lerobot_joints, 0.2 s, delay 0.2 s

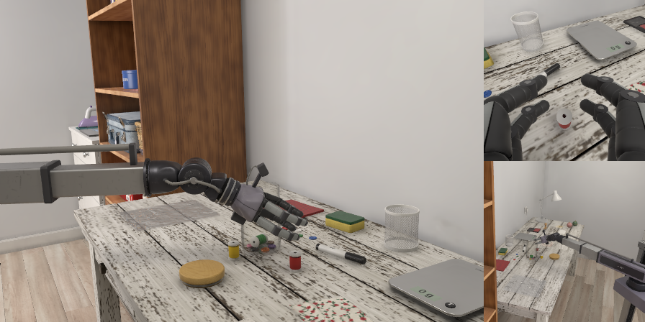R joints 72 149 179 0 -29 89, 367 -973 111, 27 -83 -49, -95 -31 0, 40, tips 18 -28 147, 18 28 147, -18 28 147, -18 -28 147. Torso joints 680. Camera -626 -1162 458, 94 29 -20, 29 -96 -4
{"j1.pos": 72.0, "j2.pos": 149.5, "j3.pos": 178.5, "j4.pos": 0.4, "j5.pos": -29.0, "j6.pos": 89.5, "grip.pos": 32, "thumb_x.pos": 18.4, "thumb_y.pos": -28.1, "thumb_z.pos": 146.9, "index_x.pos": 18.4, "index_y.pos": 28.3, "index_z.pos": 146.7, "middle_x.pos": -18.4, "middle_y.pos": 28.2, "middle_z.pos": 146.8, "ring_x.pos": -18.4, "ring_y.pos": -28.3, "ring_z.pos": 146.8, "t1.pos": 680.4}

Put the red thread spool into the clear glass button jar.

{"j1.pos": 72.0, "j2.pos": 148.5, "j3.pos": 177.6, "j4.pos": 0.5, "j5.pos": -28.0, "j6.pos": 89.4, "grip.pos": 32, "thumb_x.pos": 18.4, "thumb_y.pos": -28.2, "thumb_z.pos": 146.8, "index_x.pos": 18.4, "index_y.pos": 28.1, "index_z.pos": 146.6, "middle_x.pos": -18.4, "middle_y.pos": 28.1, "middle_z.pos": 146.7, "ring_x.pos": -18.4, "ring_y.pos": -28.1, "ring_z.pos": 146.7, "t1.pos": 648.6}
